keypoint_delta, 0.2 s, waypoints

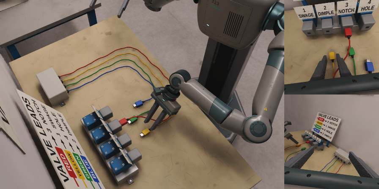R -179 919 1058, -37 28 -89, -93 -8 36, 128. L 22 1158 592, -45 82 -34, -60 0 80, 34. Camera 2044, -1 84 54, 100 1 0

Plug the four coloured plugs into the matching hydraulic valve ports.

R500500500500500500500500500 L484546488500500500500500500
